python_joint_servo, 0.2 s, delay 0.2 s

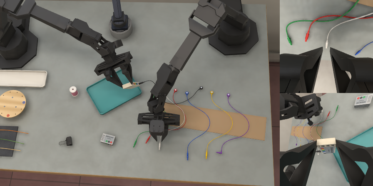R joints 67 21 87 -27 37 -91, 334 35 140, 49 45 -75, 4 -87 -49, 39. L joints 41 32 85 -28 40 54, 524 145 38, 52 -5 -85, 10 100 0, 16. Camera 1062 192 1541, -44 -7 -90, 2 100 -9
right.servo_j([1.172, 0.371, 1.514, -0.479, 0.640, -1.582])
right.gripper.move(0.039)
left.servo_j([0.722, 0.565, 1.482, -0.496, 0.700, 0.944])
left.gripper.move(0.016)

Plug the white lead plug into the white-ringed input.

right.gripper.move(0.035)
left.servo_j([0.709, 0.621, 1.467, -0.509, 0.651, 0.939])
left.gripper.move(0.015)
